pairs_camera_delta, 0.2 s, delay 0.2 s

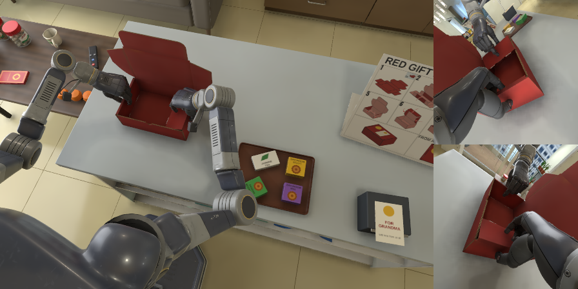R -114 -105 1008, -8 32 94, -87 -48 9, 30, tips 15 16 124, 15 78 125, 6 44 75, -10 41 66, -22 39 60. L -324 -152 1058, 26 40 88, -95 -9 32, 0, tips 15 -35 122, 17 -54 123, 7 -46 61, -10 -43 56, -22 -42 51. Base. Camera 952, -4 -39 -92

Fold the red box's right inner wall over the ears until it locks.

R: position x=+4 y=+2 z=+11 rotation rx=-4.3 ry=+6.5 rz=-6.2 grip=-22 thumb thumb_x=+0 thumb_y=+9 thumb_z=-1 index index_x=+1 index_y=-9 index_z=-1 middle middle_x=+0 middle_y=+0 middle_z=-3 ring ring_x=+0 ring_y=+0 ring_z=-3 little little_x=+0 little_y=+0 little_z=-3 | L: position x=+3 y=+7 z=+15 rotation rx=-1.2 ry=-0.3 rz=+0.1 grip=-1 thumb thumb_x=+3 thumb_y=-17 thumb_z=-5 index index_x=+2 index_y=+12 index_z=-6 middle middle_x=+0 middle_y=+2 middle_z=+2 ring ring_x=+0 ring_y=+0 ring_z=+1 little little_x=+0 little_y=+0 little_z=+0 | base forward=+0 left=+0 turn_left=+0.0
